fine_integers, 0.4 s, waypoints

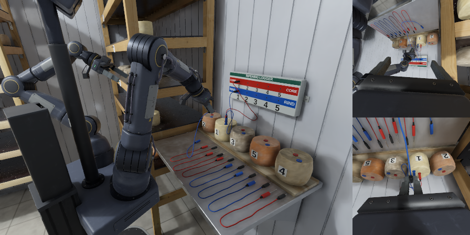R 519 -212 1107, 54 -21 -81, 36 93 0, 10. L 230 104 1292, 52 -63 -58, 77 64 0, 110. Base. Camera -213 -681 1404, 67 65 -36, 68 -73 -5
51934,-21172,110717,4615,24839,-1437,1035,22974,10363,129220,9430,20186,-4954,11000,0,0,0

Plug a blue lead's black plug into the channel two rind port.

52988,-24678,119412,4613,24894,-1463,0,22945,10414,129223,9368,20267,-4861,11000,43,30,0
